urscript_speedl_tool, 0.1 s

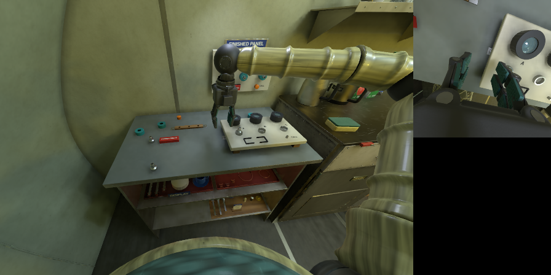R 68 324 493, 1 100 0, 99 -1 15, 54. Base. Head -8 40. Camera 438, 0 64 77, 100 0 0

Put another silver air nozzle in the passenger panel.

speedl(in_tool([0.030, -0.222, 0.032, 0.03, 0.00, 0.00]), a=5)
rq_move(132)
set_base([0.000, 0.000, 0.00])
set_head([0.00, 0.00])
